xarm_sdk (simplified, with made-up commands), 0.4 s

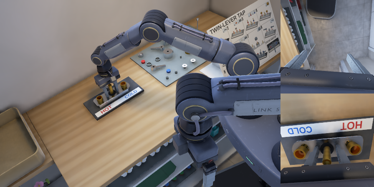R 514 -554 46, 0 0 -100, 96 27 0, 46. L 427 127 382, 0 0 -100, 0 100 0, 110. Base. Camera 591 428 974, -15 -69 -71, -93 35 -14
right.set_servo_cartesian([514.1, -553.8, 46.1, 179.9, 0.0, 105.4])
right.set_gripper_position(355)
left.set_servo_cartesian([426.9, 127.0, 381.9, 179.9, -0.1, -180.0])
left.set_gripper_position(850)
base.move(0.0, 0.0, 0.0)

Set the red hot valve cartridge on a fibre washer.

right.set_servo_cartesian([512.7, -554.7, 89.0, 179.9, -0.1, 105.4])
right.set_gripper_position(356)
left.set_servo_cartesian([427.2, 126.6, 381.9, 180.0, 0.0, -180.0])
base.move(0.1, 0.0, 0.0)
